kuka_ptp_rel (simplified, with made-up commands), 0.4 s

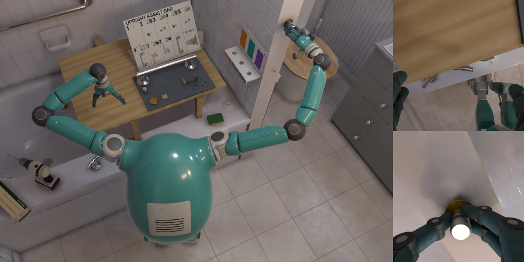R joints 100 123 -46 68 -20 52 69, 523 -571 1319, 93 36 -1, -32 84 44, 12, tips 0 -15 145, 12 12 145, -12 18 146. L joints 127 99 -70 123 -64 100 -34, 398 291 973, 0 0 -100, 1 -100 0, 126, tips 0 75 145, 12 -74 147, -12 -74 147. Torso joints 340. Base. Camera -623 -64 2329, 52 -5 -85, -6 -100 2

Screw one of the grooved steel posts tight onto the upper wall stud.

R: PTP_REL {A1 -8.06, A2 2.24, A3 2.69, A4 0.02, A5 7.81, A6 -1.25, A7 45.59}
R: GRIP(0.0)
L: PTP_REL {A1 0.05, A2 -0.12, A3 0.01, A4 -0.03, A5 0.01, A6 0.05, A7 0.11}
